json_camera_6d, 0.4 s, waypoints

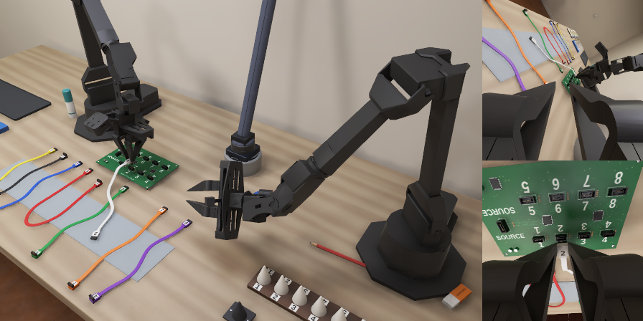R -291 -8 1096, -10 88 47, 80 35 -49, 13. L -98 73 864, -81 -3 58, 7 -100 5, 18. Camera 691, 0 -81 -59
{"right": {"position": [-0.291, -0.008, 1.096], "rotation": [0.591, -0.328, 0.737, 0.801, 0.348, -0.487], "gripper": 0.013}, "left": {"position": [-0.098, 0.073, 0.864], "rotation": [-0.579, -0.079, -0.811, 0.068, -0.997, 0.049], "gripper": 0.018}}

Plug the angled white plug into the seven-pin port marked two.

{"right": {"position": [-0.293, -0.002, 1.100], "rotation": [0.589, -0.345, 0.731, 0.803, 0.347, -0.484], "gripper": 0.003}, "left": {"position": [-0.098, 0.074, 0.864], "rotation": [-0.579, -0.079, -0.812, 0.067, -0.997, 0.049], "gripper": 0.018}}
